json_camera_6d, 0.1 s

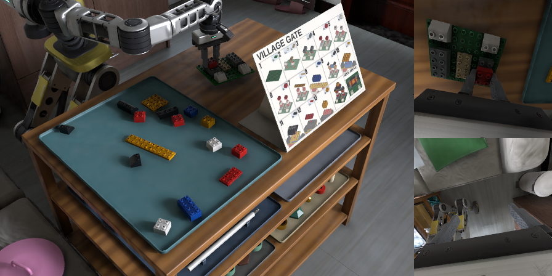R -1028 -464 1638, 2 74 67, -70 -47 54, 110. L 12 -258 1536, 2 74 67, -87 35 -36, 31. Base. Camera 1691, -2 -74 -67
{"right": {"position": [-1.028, -0.464, 1.638], "rotation": [-0.714, 0.479, -0.510, -0.700, -0.471, 0.537], "gripper": 0.110}, "left": {"position": [0.012, -0.258, 1.536], "rotation": [0.496, 0.576, -0.649, -0.868, 0.347, -0.356], "gripper": 0.031}, "base": [0.000, 0.000, 0.000]}

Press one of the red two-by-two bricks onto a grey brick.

{"right": {"position": [-1.028, -0.464, 1.638], "rotation": [-0.714, 0.480, -0.510, -0.700, -0.471, 0.537], "gripper": 0.110}, "left": {"position": [0.012, -0.248, 1.544], "rotation": [0.494, 0.579, -0.648, -0.869, 0.351, -0.349], "gripper": 0.000}, "base": [0.000, 0.000, 0.000]}
